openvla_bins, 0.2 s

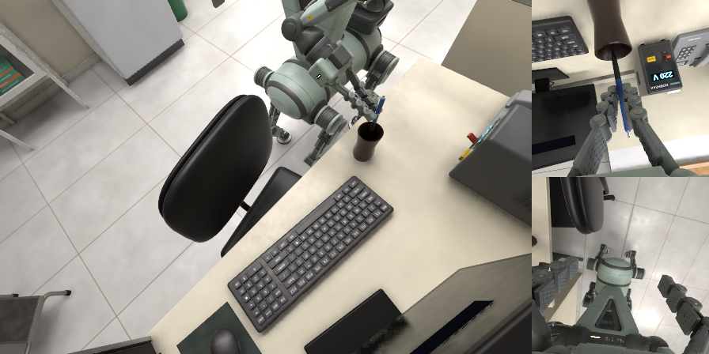R -139 -385 571, 14 42 90, -70 -60 39, 116. L 237 -151 614, 69 71 13, 68 -70 21, 9. Camera 707, -14 -41 -90

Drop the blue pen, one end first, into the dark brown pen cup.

128 128 128 128 128 128 255 132 138 150 128 128 128 0
